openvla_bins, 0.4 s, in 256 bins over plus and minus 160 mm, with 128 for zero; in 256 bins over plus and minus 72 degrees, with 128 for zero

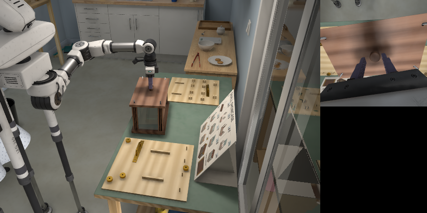R -53 -125 1523, 1 84 55, 1 -55 84, 46. Base. Camera 965, -1 -84 -55

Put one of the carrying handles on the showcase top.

117 154 77 128 101 110 93 128 128 128
